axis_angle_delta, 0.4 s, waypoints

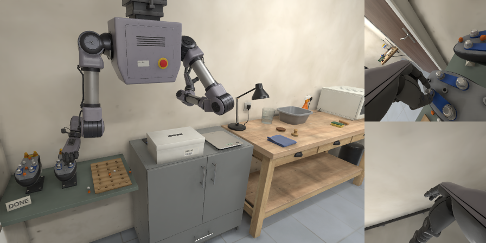R 237 -423 664, 2 -73 68, 82 40 41, 96, tips 15 -12 123, 26 105 124, 5 106 125, -16 106 122, -40 102 103. L 186 382 191, 0 0 -100, 89 -46 0, 5, tips 15 -31 125, 22 -59 126, 5 -43 74, -11 -40 66, -27 -38 59. Base. Camera -971 302 813, 83 -43 -34, -45 -89 3

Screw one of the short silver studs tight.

right position: 0.0 0.0 0.0
left position: -0.2 0.1 -0.1; rotation: 0.00 0.00 -1.00 25.2; gripper: 0.0; thumb: 0.2 -1.6 -0.5; index: -0.1 1.4 -0.6; middle: 0.0 0.0 -0.3; ring: 0.0 0.0 -0.3; little: 0.0 0.0 -0.2
base: 0.0 0.0 0.0
